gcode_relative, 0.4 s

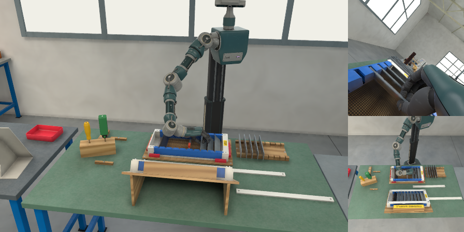R 477 -294 57, 11 55 -83, 9 82 56, 0, tips 16 30 125, 21 44 118, 5 42 113, -12 68 121, -28 70 109. Base. Camera 1860 -832 926, -87 23 -43, 25 97 0

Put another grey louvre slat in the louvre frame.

G91 G1 X0.1 Y1.2 Z-1.1 A0.0 B0.0 C0.0 S0.2
M100 (thumb) 1.0 8.6 -2.0
M100 (middle) 0.1 -2.1 -3.2
